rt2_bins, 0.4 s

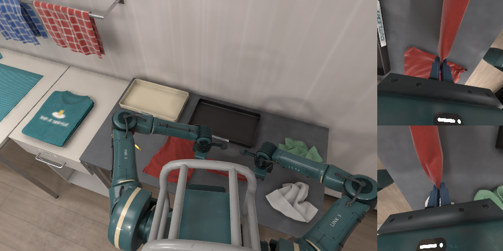R 430 -125 92, 0 -1 -100, 100 1 0, 4. L 425 117 92, 1 0 -100, -100 -3 0, 5. Base. Camera -62 -16 1122, 52 21 -83, 33 -94 -3

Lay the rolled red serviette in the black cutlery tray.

0 131 128 143 128 128 128 241 132 129 143 128 128 128 240 128 128 128
